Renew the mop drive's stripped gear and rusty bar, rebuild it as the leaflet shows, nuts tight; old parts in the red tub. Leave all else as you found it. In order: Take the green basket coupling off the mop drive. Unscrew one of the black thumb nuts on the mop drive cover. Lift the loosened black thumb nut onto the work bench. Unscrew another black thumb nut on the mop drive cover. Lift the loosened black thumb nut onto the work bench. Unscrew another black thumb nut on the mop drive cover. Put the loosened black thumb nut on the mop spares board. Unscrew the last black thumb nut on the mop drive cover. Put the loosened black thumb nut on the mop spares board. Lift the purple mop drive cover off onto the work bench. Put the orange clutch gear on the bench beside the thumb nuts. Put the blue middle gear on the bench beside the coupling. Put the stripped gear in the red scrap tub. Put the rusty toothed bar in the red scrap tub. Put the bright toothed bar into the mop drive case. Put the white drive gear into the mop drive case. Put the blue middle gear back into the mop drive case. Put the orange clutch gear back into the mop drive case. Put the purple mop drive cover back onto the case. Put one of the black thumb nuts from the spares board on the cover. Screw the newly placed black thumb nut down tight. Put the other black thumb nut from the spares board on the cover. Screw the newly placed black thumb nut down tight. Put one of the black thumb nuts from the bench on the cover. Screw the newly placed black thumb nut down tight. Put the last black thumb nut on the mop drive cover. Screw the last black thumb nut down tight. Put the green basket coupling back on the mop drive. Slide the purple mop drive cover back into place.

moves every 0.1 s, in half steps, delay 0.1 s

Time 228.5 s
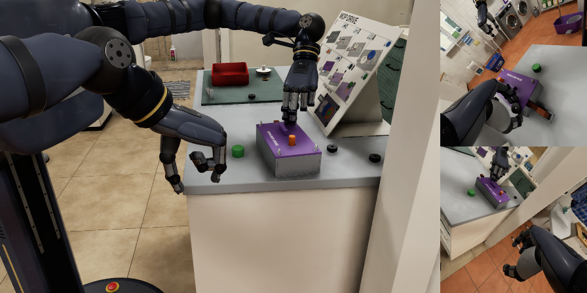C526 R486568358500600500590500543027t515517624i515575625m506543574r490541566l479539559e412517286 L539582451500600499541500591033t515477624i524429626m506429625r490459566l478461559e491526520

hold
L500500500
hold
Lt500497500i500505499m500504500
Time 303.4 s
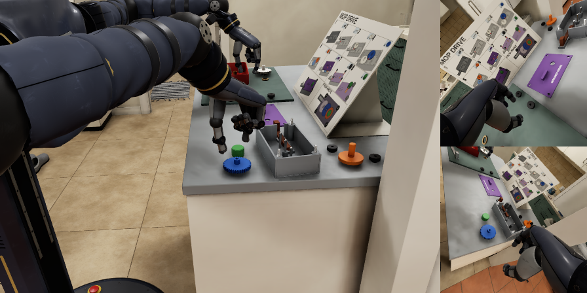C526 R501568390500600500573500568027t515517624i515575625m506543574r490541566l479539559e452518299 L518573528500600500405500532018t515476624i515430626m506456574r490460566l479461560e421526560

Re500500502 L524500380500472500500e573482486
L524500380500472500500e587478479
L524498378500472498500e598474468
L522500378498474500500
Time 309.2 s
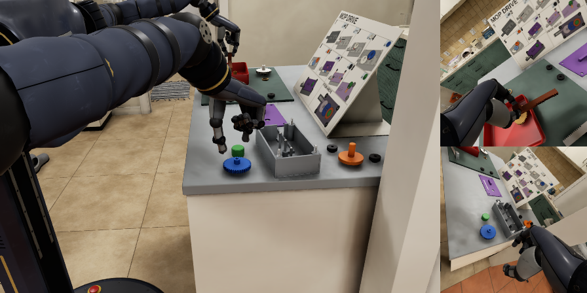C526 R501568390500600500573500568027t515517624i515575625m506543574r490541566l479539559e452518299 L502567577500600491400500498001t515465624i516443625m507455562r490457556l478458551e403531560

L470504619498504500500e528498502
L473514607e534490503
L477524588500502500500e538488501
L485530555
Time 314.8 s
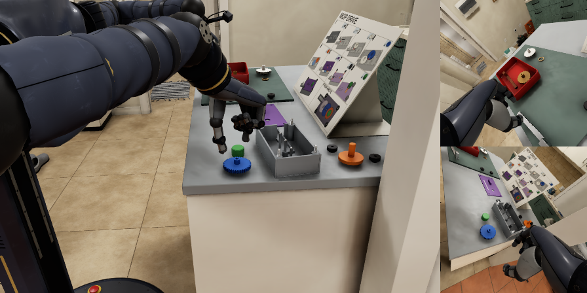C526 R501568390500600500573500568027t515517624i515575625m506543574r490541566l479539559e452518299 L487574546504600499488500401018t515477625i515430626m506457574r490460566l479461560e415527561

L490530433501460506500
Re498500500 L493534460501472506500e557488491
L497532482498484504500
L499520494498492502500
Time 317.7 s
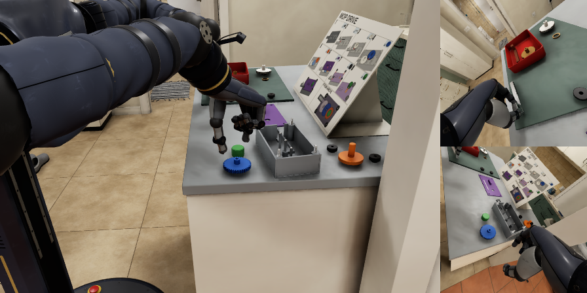C526 R501568390500600500573500568027t515517624i515575625m506543574r490541566l479539559e452518299 L486585532500600500517500401003t515465624i516439626m507456566r490459558l479459553e430525558

L504450496500516500500
Re498500500 L503450494500520500500m500499498r499499499e488486503
L509450485500528500500e494480499
L525446460500552500500e504474498
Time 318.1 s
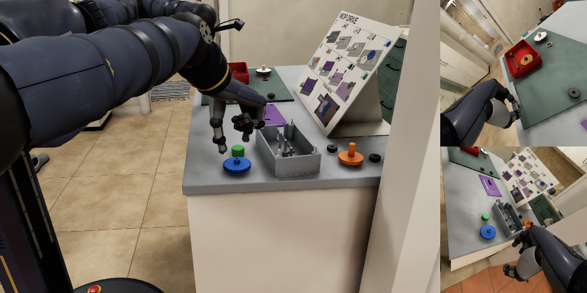C526 R501568390500600500573500568027t515517624i515575625m506543574r490541566l479539559e452518299 L487574530500600500501500400003t515465624i516439626m507456564r490459557l478459551e428522559

L539452437502574500500m500499499r500498499l500499499
L546470428502584498500
L544488428502586498500
L542496432502586498500
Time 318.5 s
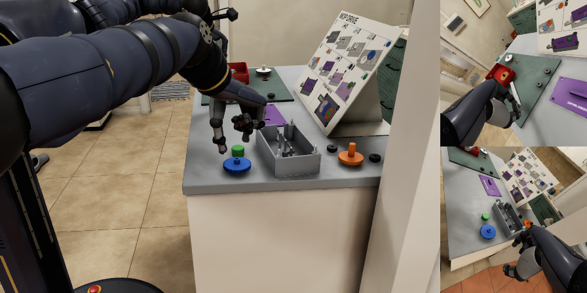C526 R501568390500600500573500568027t515517624i515575625m506543574r490541566l479539559e452518299 L495567518500600500451501413004t515465624i516439626m507455563r490457556l478458551e431519558

L541498436500586500500
L539500439498586498500
L537500439498584498500
L537500441500584498500
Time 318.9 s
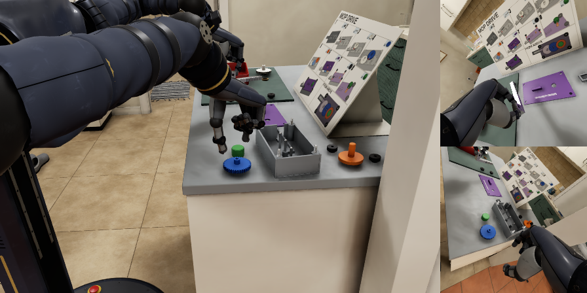C526 R501568390500600500573500568027t515517624i515575625m506543574r490541566l479539559e452518299 L505567502500600501405501468004t515465624i516439626m507455563r490457556l478458551e431519558

L539498441498586496500e506494496
L539500439498586498500e516484495
L539498439498586498500
L541500438496584498500
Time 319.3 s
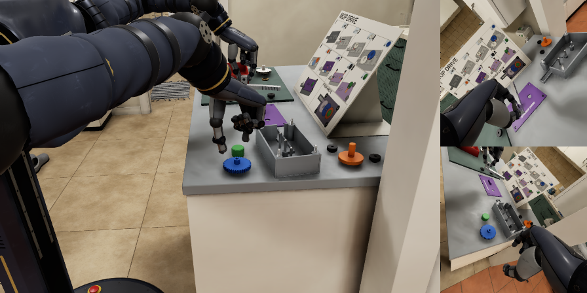C526 R501568390500600500573500568027t515517624i515575625m506543574r490541566l479539559e452518299 L513567488501600501406501533004t515465624i516439626m507455563r490457556l478458551e436516556

L543500436496584498500
L544500432496586498500
L548502428496584498500
L552514423496580498500
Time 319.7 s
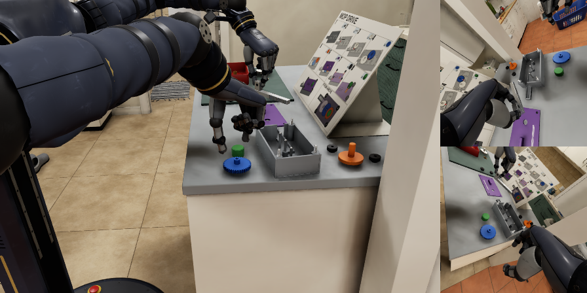C526 R501568390500600500573500568027t515517624i515575625m506543574r490541566l479539559e452518299 L523567474501600499445502583004t515465624i516439626m507455563r490457556l478458551e452513548

L548526428498572498500e595514434
L532532449498552498500e570520446
L516530473498532498500e538520469
L503524492498516500500e517518487
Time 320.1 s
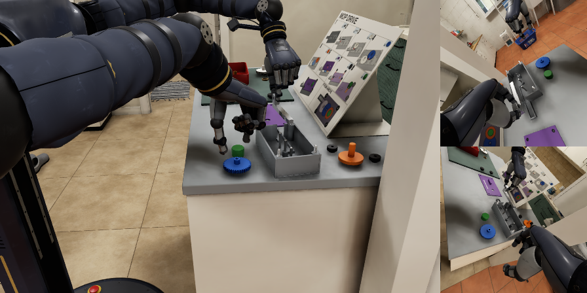C526 R502568390500600500573500568027t515517624i515575625m506543574r490541566l479539559e452518299 L531573462501600497483503599004t515465624i516439626m507455563r490457556l478458551e468517537

L498514500498506500500e504510498
L498508500498502498500e498504502
L500504500
hold
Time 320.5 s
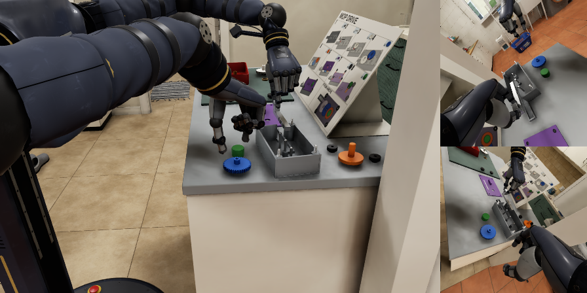C526 R501568390500600500573500568027t515517624i515575625m506543574r490541566l479539559e452518299 L531576462501600496486504599004t515465624i516439626m507455563r490457556l478458551e469518536

L500500500
hold
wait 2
L500504500500498500500
L502510500500496502500
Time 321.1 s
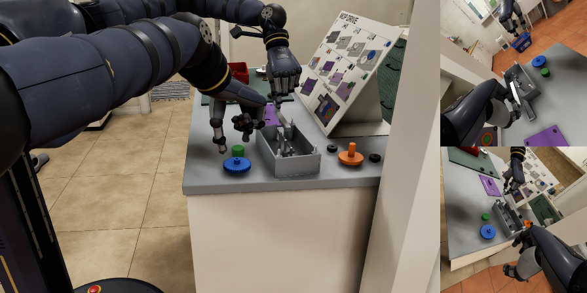C526 R501568390500600500573500568027t515517624i515575625m506543574r490541566l479539559e452518299 L531576462501600496486504599004t515465624i516439626m507455563r490457556l478458551e469518536

L502520500500498504500
L504528500499500510500
L508534501498500520500
L512534501496500528500
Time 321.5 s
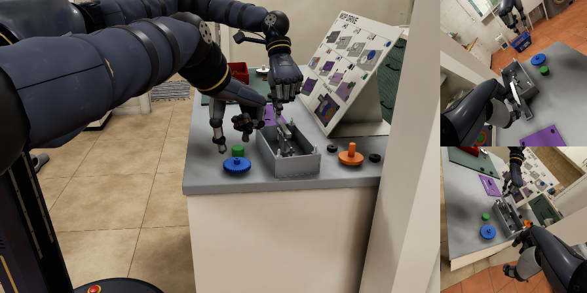C526 R501568390500600500573500568027t515517624i515575625m506543574r490541566l479539559e452518299 L531581462495600496484503599004t515465624i516439626m507455563r490457556l478458551e470520535

L510528499494500527500
L506522499496500520500
L502514502499500512500
L500508502
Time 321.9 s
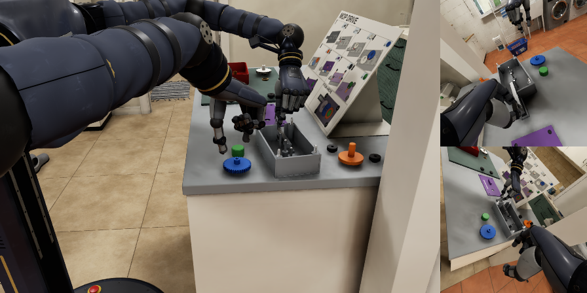C526 R502568390500600500573500568027t515517624i515575625m506543574r490541566l479539559e452518299 L533588462476597493484503599004t515465624i516439626m507455563r490457556l478458551e477527528

L504504500
L506502499500500496500
L500500500501500486500e491490515
L492500501504500474500
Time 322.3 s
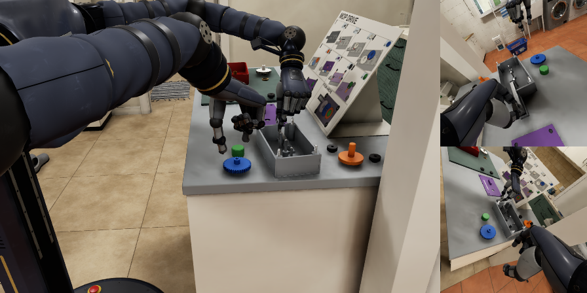C526 R502568390500600500573500568027t515517624i515575625m506543574r490541566l479539559e452518299 L534589462480598494484503599004t515465624i516439626m507455563r490457556l478458551e476526528

L484500499505500467500
L482500500503500470500
L490502499500500482500
L498504498t506467484i507534482
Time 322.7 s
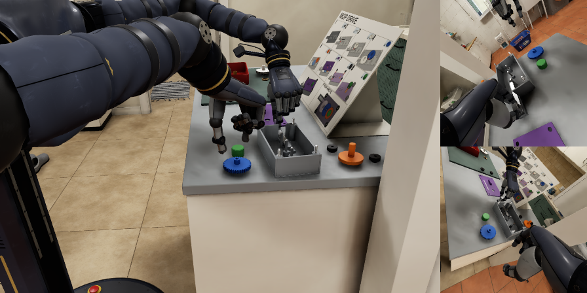C526 R501568390500600500573500568027t515517624i515575625m506543574r490541566l479539559e452518299 L531589462501600496485504599004t515465624i516439626m507455563r490457556l478458551e470524535

hold
hold
hold
L498500500t504474489i505526488
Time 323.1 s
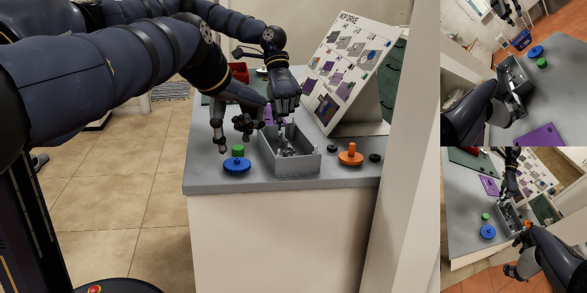C526 R501568390500600500573500568027t515517624i515575625m506543574r490541566l479539559e452518299 L532590462501600496485504599004t515466624i516440626m507455563r490457556l478458551e470524535

Lt501491497i501509497
Lt500501500i500499500
Lt500502500i500498500
Lt501503500i500497500
Lt501504500i500497500
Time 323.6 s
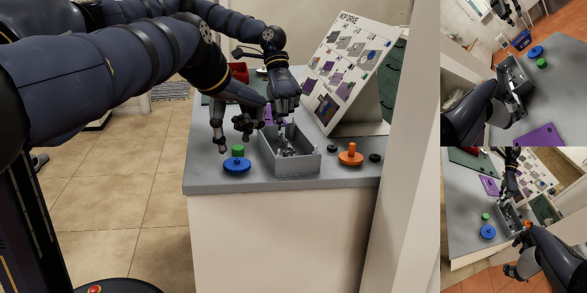C526 R501568390500600500573500568027t515517624i515575625m506543574r490541566l479539559e452518299 L531590462500600496485504599007t515468624i515437626m507455563r490457556l478458551e470524535

Lt501508500i500493500m500502503r500502504l500502503
Lt500506500i500495500m500501504r500501503l501503505
Li500497500m500501507r500502507l501502506
Lm500500506r500500504
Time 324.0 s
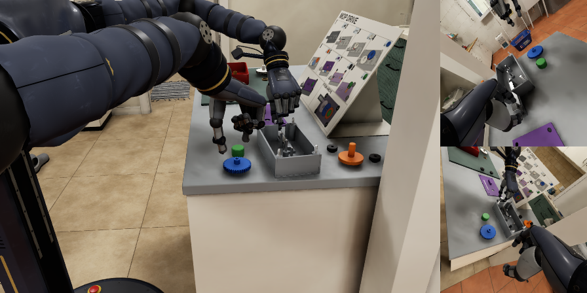C526 R501568390500600500573500568027t515517624i515575625m506543574r490541566l479539559e452518299 L531590462500600496485504599017t515475624i515431626m507456566r490458559l478460554e470524535

Lm500500506r500500504l500500503
Lm500501504r500500502
Lm499500502r500500502l500500502
L500498500m499500502
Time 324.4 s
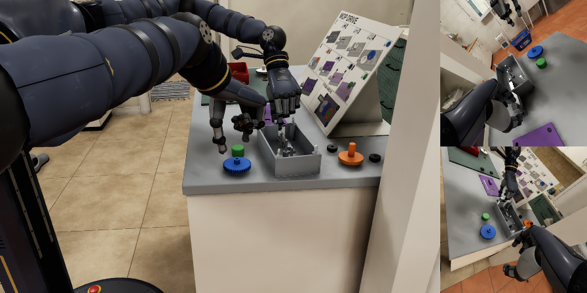C526 R501568390500600500573500568027t515517624i515575625m506543574r490541566l479539559e452518299 L531590462500600496485504599017t515475624i515431626m506457573r490459564l478460559e470524535

Lr500500502
L500494500m500500501r500501501
L500488500r500501501l501501501
L500472500500498500500e496480502
L501456506500494500500
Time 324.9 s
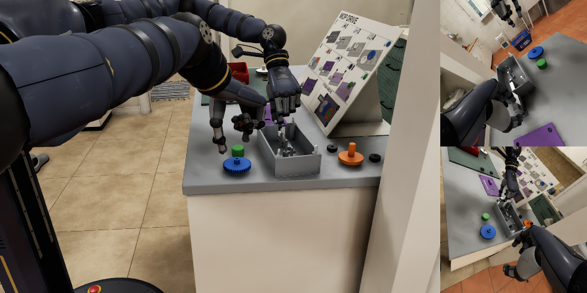C526 R501568390500600500573500568027t515517624i515575625m506543574r490541566l479539559e452518299 L531588462500600496484504599017t515475624i515431626m506457574r490460566l479461560e470522535

L501440532502484500500
L501432564502472500500
L502450598500462500500e434476552
L504478620500454500500
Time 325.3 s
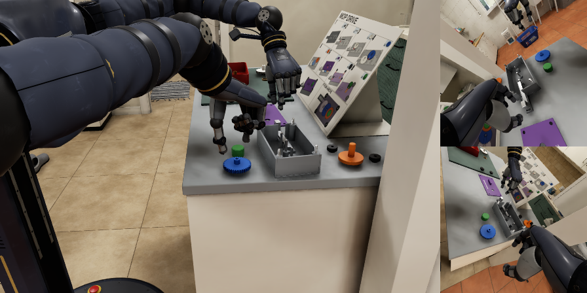C526 R501568390500600500573500568027t515517624i515575625m506543574r490541566l479539559e452518299 L532575472501600497469503595017t515475624i515431626m506457574r490460566l479461560e460517543

L505494628500448502500
L505500628500444502500
L505500626502440500500
L505500626502438500500e434506530
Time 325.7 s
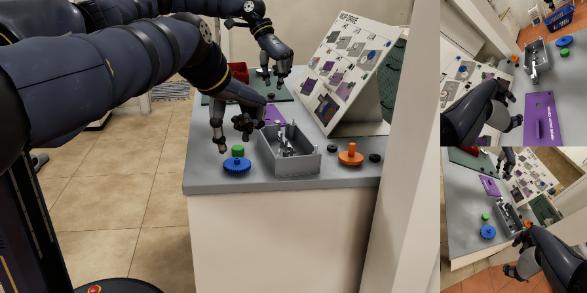C526 R501568390500600500573500568027t515517624i515575625m506543574r490541566l479539559e452518299 L533573500502600497433503574017t515476624i515431626m506457574r490460566l479461560e444519553

L507500626502434502500e444506523
L507500628502432502500e455506516
L507500628502432502500
L507500628502432500500
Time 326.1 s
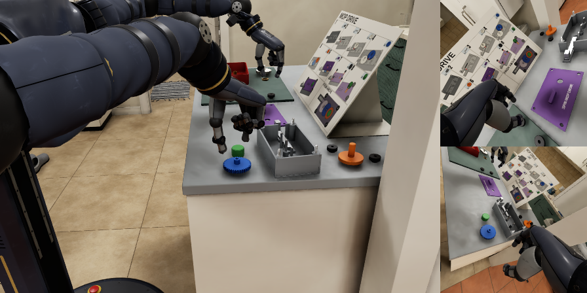C526 R501568390500600500573500568027t515517624i515575625m506543574r490541566l479539559e452518299 L534573525502600499408502539017t515476624i515431626m506457574r490460566l479461560e435520557

L505500626502432500500
L505500628502434502500
L507500628502436502500
L509500628502438502500
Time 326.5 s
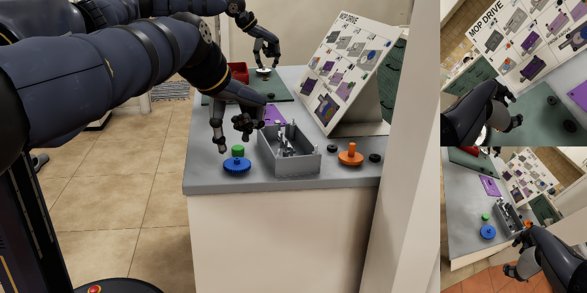C526 R501568390500600500573500568027t515517624i515575625m506543574r490541566l479539559e452518299 L535573557501600499402501482017t515476624i515431626m506457574r490460566l479461560e431522558

L509498628500440502500e527484490
L507500626500444502500
L507504626502452500500
L506514618502458502500
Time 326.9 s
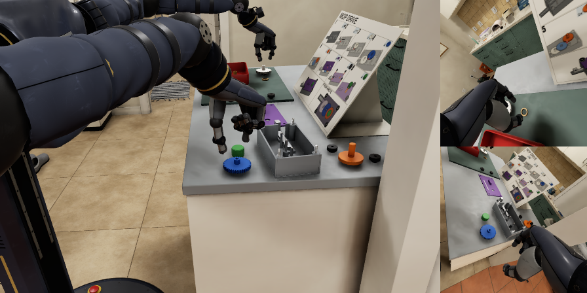C526 R501568390500600500573500568027t515517624i515575625m506543574r490541566l479539559e452518299 L536573582501600499416500445017t515475624i515431626m506457574r490460566l479461560e436520556

L507526588502468502500
L506534552502480500500
L504530524502490500500
L503520508502496500500
